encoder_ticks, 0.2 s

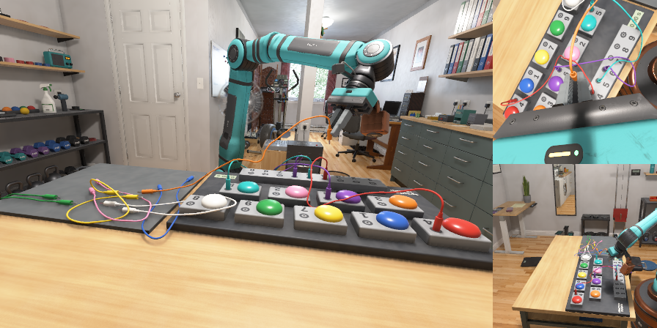R joints -63 4 97 -35 87 -75, 451 487 198, 46 -36 -81, -61 -79 0, 11. Base. Camera 1115 511 289, -89 -35 -29, -38 92 3
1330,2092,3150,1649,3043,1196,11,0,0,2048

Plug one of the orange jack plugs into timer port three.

1240,2126,3146,1589,3061,1247,0,0,0,2048
